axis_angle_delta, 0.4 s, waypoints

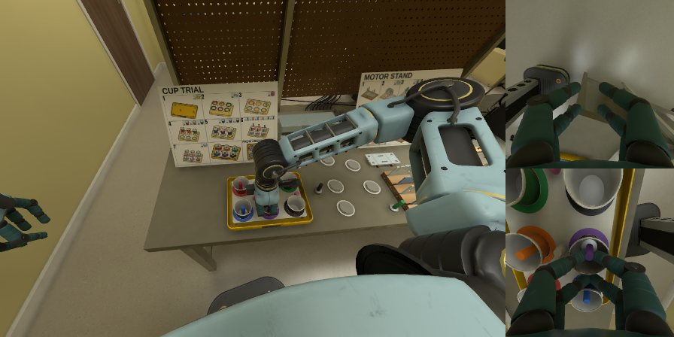R 343 -132 63, 0 0 -100, -99 17 0, 7, tips 19 -12 130, 19 11 130, -19 6 128, -19 -6 128. L 409 420 161, 0 0 -100, 98 17 0, 24, tips 19 20 131, 19 -20 131, -19 -20 131, -19 20 131. Base. Head -18 52. Camera 124 -22 566, 58 -19 -79, -31 -95 0

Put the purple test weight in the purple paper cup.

right position: 0.1 0.0 0.0; rotation: 0.87 -0.17 -0.47 0.1; gripper: 1.4; thumb: 0.0 -0.3 0.0; index: 0.0 0.3 0.0; middle: 0.0 0.4 0.0; ring: 0.0 -0.3 0.0
left position: 0.0 0.0 0.0; middle: 0.0 0.0 0.0; ring: 0.0 0.0 0.0
